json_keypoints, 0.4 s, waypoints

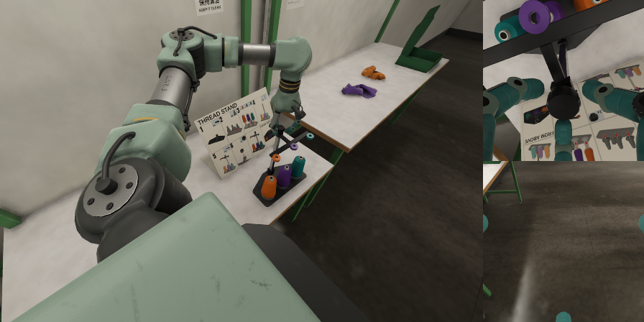R 461 -472 492, 94 -3 -34, -20 -86 -47, 142, tips 0 -82 147, 71 41 147, -71 41 147. L 508 359 294, 0 0 -100, -99 -13 0, 42, tips 0 28 146, 25 -14 147, -26 -15 147. Base. Head 50 50. Camera 74 58 714, 41 49 -77, 77 -64 0
{"right": {"points": [347.9, -467.6, 532.7, 477.0, -402.0, 529.6, 444.1, -541.2, 453.4], "thumb": [0.0, -81.9, 146.7], "index": [70.7, 40.8, 146.7], "middle": [-70.7, 40.8, 146.7]}, "left": {"points": [508.5, 358.4, 414.1, 477.1, 354.4, 294.2, 538.8, 362.8, 294.0], "thumb": [0.0, 28.5, 146.1], "index": [25.5, -14.4, 147.0], "middle": [-25.6, -14.9, 147.0]}, "base": [0.0, 0.0, 0.000], "head": [0.873, 0.872]}

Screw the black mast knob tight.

{"right": {"points": [347.8, -467.7, 532.6, 476.9, -402.1, 529.6, 444.1, -541.4, 453.4], "thumb": [0.0, -81.8, 146.7]}, "left": {"points": [508.4, 358.4, 414.2, 483.8, 355.4, 294.3, 532.2, 361.8, 294.1], "thumb": [0.0, 22.0, 146.6], "index": [18.5, -10.5, 146.5], "middle": [-18.9, -10.8, 146.5]}, "base": [-0.2, 0.0, 0.000]}
